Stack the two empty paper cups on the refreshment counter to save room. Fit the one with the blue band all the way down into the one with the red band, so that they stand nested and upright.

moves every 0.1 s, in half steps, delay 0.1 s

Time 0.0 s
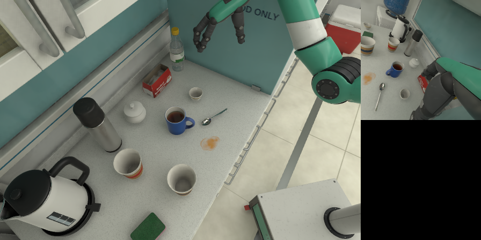C558 R527618399500600500402500482119t521486652i530630654m506630655

hold
R497502491
R492504476500502500500
R483508453500504500500
R475514429500504500500
R469518413500506500500
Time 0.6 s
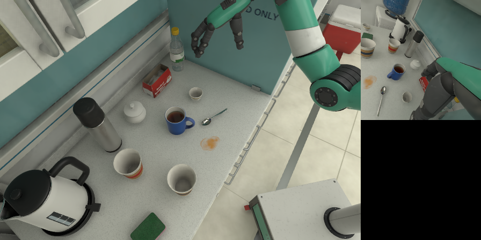C558 R524620389500600500401500485119t521486652i530630654m506630655

R466518406500508500500
R467520401500506500500
R465522400498506499500
R464522402498506499500
R467522401500506500500
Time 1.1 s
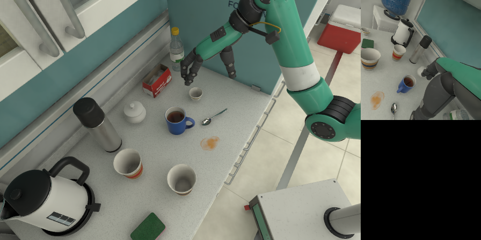C558 R514625361500600500400500492119t521486652i530630654m506630655

R467522401500506500500
R466522403497508501500
R466522403497508501500
R467524401500506500500
R467526401500506500500
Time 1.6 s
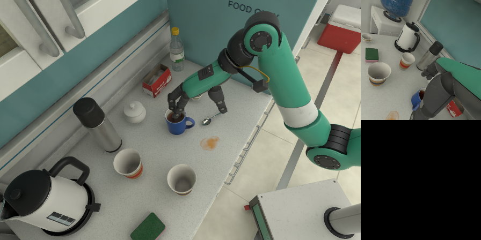C558 R504632334500600500400500499119t521486652i530630654m506630655

R466526403500506500500
R467528404500506500500
R467530404499506502500
R469536410499506502500
R470540415500506500500
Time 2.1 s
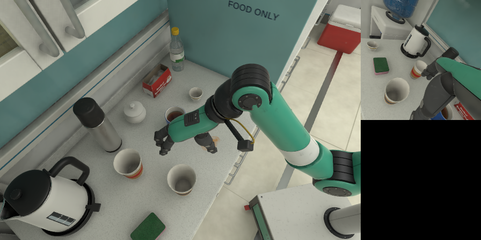C558 R495640307500600500400500505119t521486652i530630654m506630655

R477536437500506500500
R488530463
R497522483
R499508494499500502500
hold
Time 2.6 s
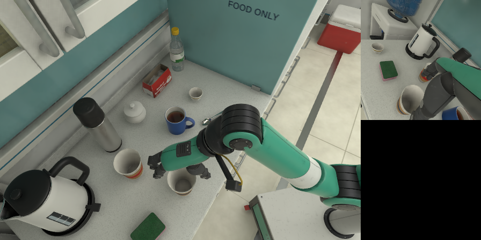C558 R492647297500600500400500508119t521486652i530630654m506630655

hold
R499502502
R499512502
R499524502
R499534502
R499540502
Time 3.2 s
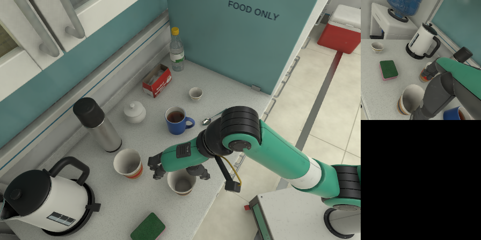C558 R491651298500600500400500508119t521486652i530630654m506630655

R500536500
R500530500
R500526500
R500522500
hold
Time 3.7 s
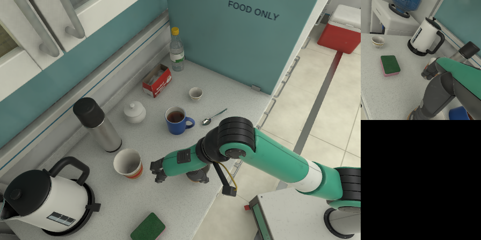C558 R491660298500600500400500508119t521486652i530630654m506630655

R500502500
hold
hold
R500488500
R502474501
R507454504
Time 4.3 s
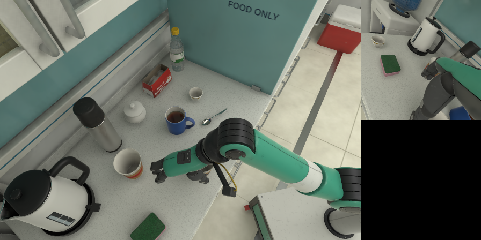C558 R491658298500600500400500508119t521486652i530630654m506630655

R514438512
R532442531
R552456549
R557478552
R552496549
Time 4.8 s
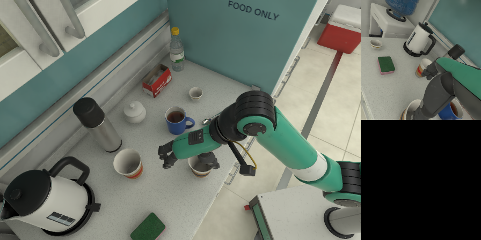C558 R502646307499600500400499508119t521486652i530630654m506630655

R539506535
R522510522
R511508509
R503502502
hold
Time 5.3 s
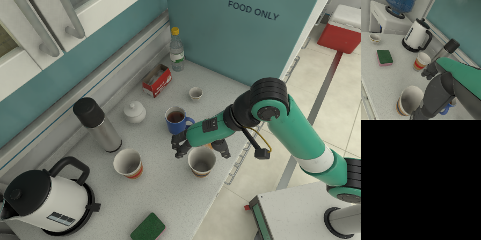C558 R508647313500600500400500508119t521486652i530630654m506630655

hold
R500512500
R500526500
R501536498
R501538498
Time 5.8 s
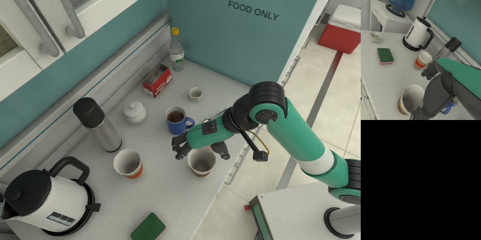C558 R508652313500600500400500508119t521486652i530630654m506630655

R500536500
R500530500
R500526500
R500522500
R500510500
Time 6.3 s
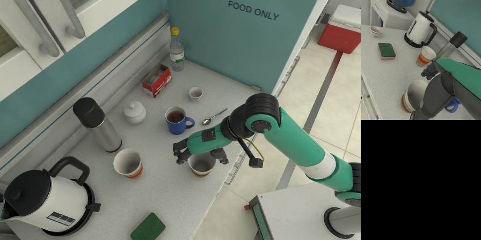C558 R507660313500600500400500508119t521486652i530630654m506630655

hold
R500500500
hold
Rt500503501i500498501m500497500
Rt500508501i500492501m500492500
Rt500512501i500489501m500488500
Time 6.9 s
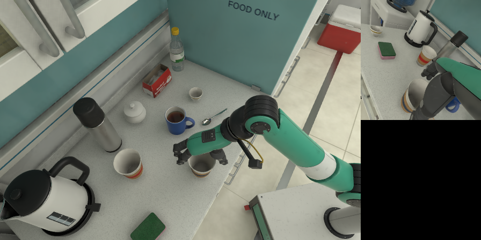C558 R508661313500600500400500508116t522490653i530626655m506627654

Rt500512500i500488500m500488500
Rt500511500i500489500m500488500
Rt500511500i500489500m500488500
Rt500505500i500498500m500498500
Rt500502500i500500499m500499500
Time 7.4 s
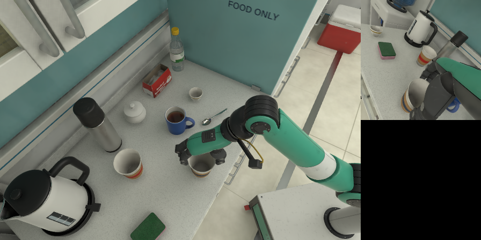C558 R508661312500600500400500508083t522506653i530609655m506610655

Rt500503500i500499500m500499500
Rt500507500i500496500m500497500
Rt500510501i500494501m500496500
Rt500509500
R500496500t500509500i500493500m500495500
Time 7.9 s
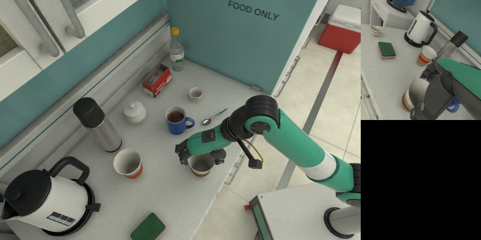C558 R508661312500600500400500508079t522509654i530609655m506609655

R500484500i500494500
R500468500
R497444501t500509500
R493422500
R481410500t500507500i500496500
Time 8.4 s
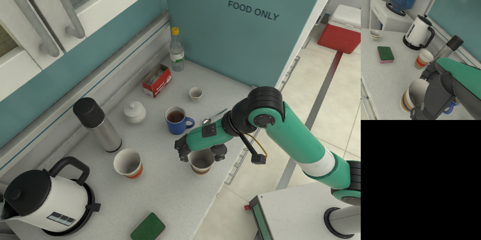C558 R507649313500600500400500508077t522510653i530607655m506608655

R467408500t500506500i500497500
R448418499t500505500m500498500
R431432500t500504500i500498500
R413450500t500503500
R405466499t500502500i500499500
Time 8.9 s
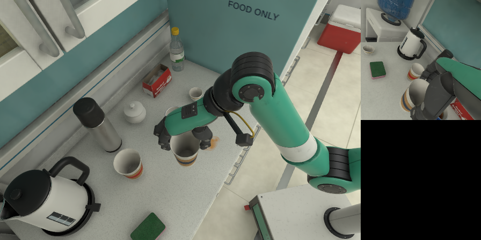C558 R490628313501600500400501508076t522510653i530607655m506607655

R402480500m500499500
R399492500t500504500i500498500m500498500
R399502500
R399506500t500503500
R405510499
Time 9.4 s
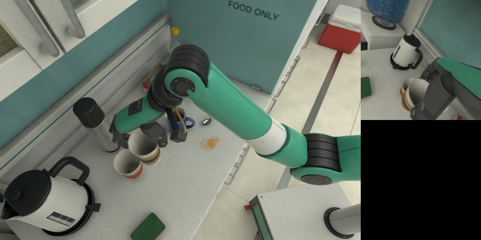C558 R463626313502600499400502508076t522510653i530607655m506607655

R415512499
R438512500
R461510501t500502500i500499500
R480506501
hold
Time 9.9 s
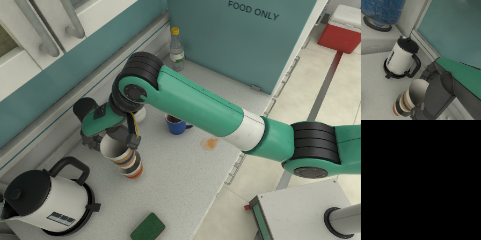C558 R447628313501600500400501508076t522510653i530607655m506607655

hold
hold
R500510500
R500522500
R500540500
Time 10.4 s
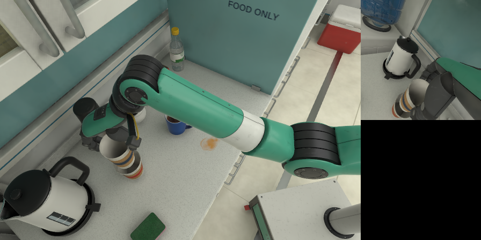C558 R447631313500600500400500508076t522510653i530607655m506607655

R501556498
R501566498
R500566500
R502560501
R502548501
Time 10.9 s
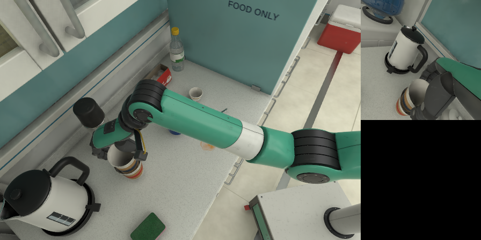C558 R447648313500600500400500508077t522510653i530607655m506607655

R500536500
R500522500
R500516500
R500514500
R500508500
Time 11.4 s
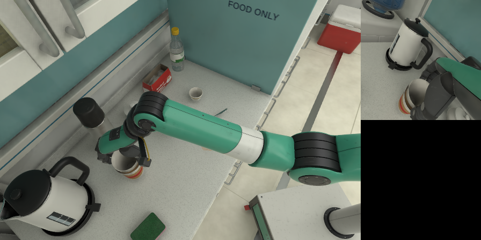C558 R447655313500600500400500508076t522510653i530607655m506607655

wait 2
Rt500501500
Rm500499500
Rt500499500i500501500m500501500
Rt500498500i500502500m500502500
Rt500497500i500503500m500503500
Rt500497500i500503500m500503500
Rt500494500i500506500m500506500
Rt500489500i500511500m500511500
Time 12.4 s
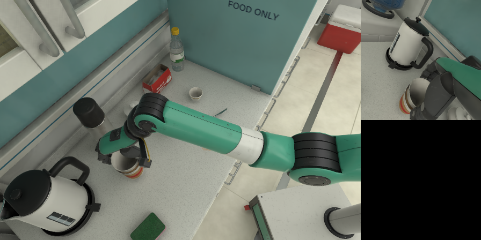C558 R447655313500600500400500508085t521506653i530611655m506611655

Rt500489500m500510500
hold
Ri500502500
hold
R500498500
R500488500
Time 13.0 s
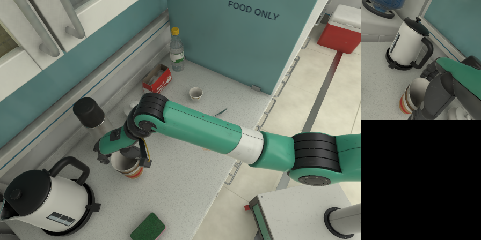C558 R447655313500600500400500508106t521495653i530621655m506621655

R500476500
R501456498
R504440498
R511424498
R523422498
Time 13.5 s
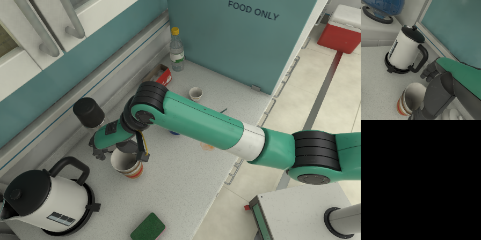C558 R449641312500600500400500508106t521495653i530621655m506621655

R542432494
R559450491
R564470490
R562486490
R545496494
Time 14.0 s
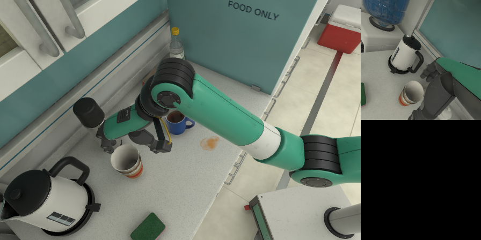C558 R463629310499600500400499508106t521495653i530621655m506621655

R528500497
R513502499
hold
hold
hold
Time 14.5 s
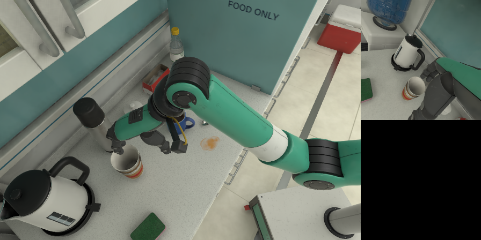C558 R467629309500600500400500508106t521495653i530621655m506621655

hold
hold
hold
hold
hold
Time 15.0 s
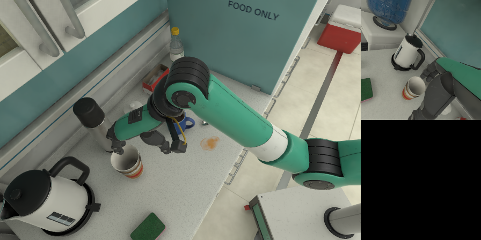C558 R467629309500600500400500508106t521495653i530621655m506621655

hold
hold
hold
hold
hold
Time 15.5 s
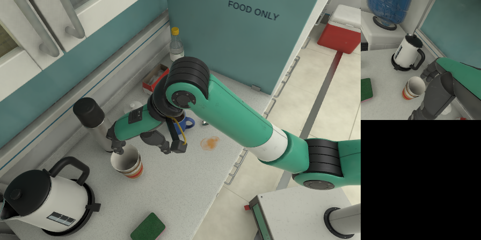C558 R467629309500600500400500508106t521495653i530621655m506621655

done
